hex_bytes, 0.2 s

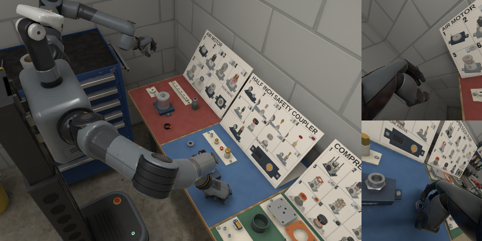R 143 1029 579, -1 100 1, 99 1 -13, 11, tips 17 26 108, 26 64 109, 6 44 67, -13 41 60. L -165 848 1362, 19 93 32, -47 37 -80, 26, tips 17 -26 123, 25 -68 124, 6 -68 124, -13 -41 67. Base. Camera 1861, 0 71 70, 100 0 0

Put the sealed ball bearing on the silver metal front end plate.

83F7E56908028007E2EA8800800800800800800800800800800800800800800800800800800B9D800800800800800800800800800800800800800800800
